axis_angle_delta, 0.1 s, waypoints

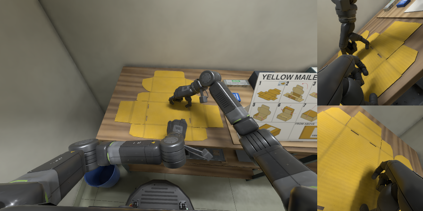R 528 -99 835, 0 0 -100, 20 98 0, 39, tips 15 10 115, 15 84 116, 6 44 75, -10 40 66, -21 39 60. L 346 -84 851, 20 -5 -98, -95 23 -21, 25, tips 16 -19 109, 16 -75 108, 6 -43 73, -10 -40 65, -21 -39 59. Base. Head 2 50. Camera 80 1 1401, 62 2 -79, 3 -100 0

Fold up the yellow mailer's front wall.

right position: -0.1 0.1 -1.6; rotation: -0.14 0.73 -0.67 0.3; gripper: 4.0; thumb: 0.0 0.0 0.0; index: 0.0 0.0 0.0; middle: 0.0 0.0 0.0; ring: 0.0 0.0 0.0; little: 0.0 0.0 0.0
left position: -0.1 0.0 0.0; gripper: 3.0; thumb: 0.0 0.3 -0.1; index: 0.0 -0.3 0.0; middle: 0.0 0.0 0.1; ring: 0.0 0.0 0.1; little: 0.0 0.0 0.1
base: 0.0 -0.1 0.0
head: 0.5 -0.3
